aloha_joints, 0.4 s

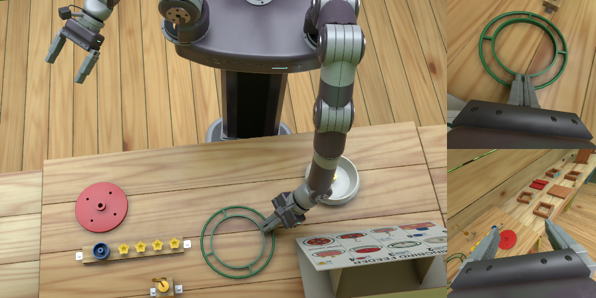R joints 92 -4 43 131 -66 -56 -171, 217 -485 411, 74 -46 -50, -53 -85 0, 94. L joints 2 71 55 42 103 36 18, 479 77 27, 31 -56 -77, -87 -48 0, 5. Torso joints 952. Base. Camera 945 13 1589, -41 -5 -91, -9 100 -2
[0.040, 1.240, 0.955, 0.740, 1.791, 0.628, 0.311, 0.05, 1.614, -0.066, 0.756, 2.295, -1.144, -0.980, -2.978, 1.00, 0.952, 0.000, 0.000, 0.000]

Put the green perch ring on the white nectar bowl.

[0.121, 0.900, 1.144, 0.955, 1.791, 0.657, 0.212, 0.00, 1.615, -0.067, 0.756, 2.296, -1.145, -0.981, -2.979, 1.00, 0.952, 0.000, 0.000, 0.000]
